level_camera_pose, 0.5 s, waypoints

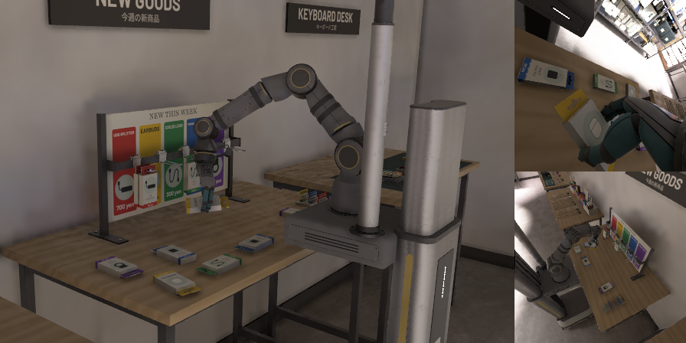R -138 497 1726, -16 95 26, 18 29 -94, 52, tips 13 7 105, 17 72 105, 4 72 106. Base. Camera 622, 1 22 97, 100 -3 0
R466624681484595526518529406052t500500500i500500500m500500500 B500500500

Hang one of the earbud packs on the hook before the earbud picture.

R462621688480587545568546443038t500516499i501492500m501493499
